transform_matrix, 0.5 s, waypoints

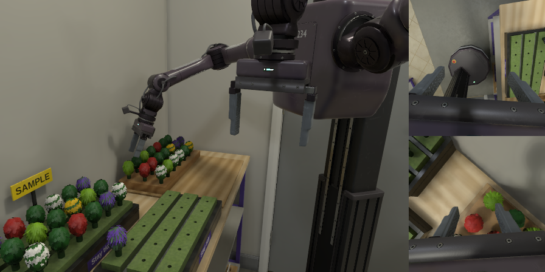R 537 -416 169, 37 9 -92, 24 -97 0, 62. L 332 258 417, 0 0 -100, 72 -70 0, 110. Base. Camera 566 690 546, -26 -93 -28, -96 26 2
right matrix: 0.896 0.241 0.372 0.537 0.223 -0.970 0.093 -0.416 0.384 0.000 -0.923 0.169; gripper: 0.062
left matrix: 0.695 0.719 0.000 0.332 0.719 -0.695 0.001 0.258 0.001 0.000 -1.000 0.417; gripper: 0.110
base: 0.000 0.000 0.000

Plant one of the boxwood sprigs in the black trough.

right matrix: 0.896 0.240 0.373 0.526 0.222 -0.971 0.091 -0.506 0.384 0.001 -0.923 0.146
left matrix: 0.695 0.719 0.000 0.332 0.719 -0.695 0.001 0.257 0.001 -0.001 -1.000 0.417
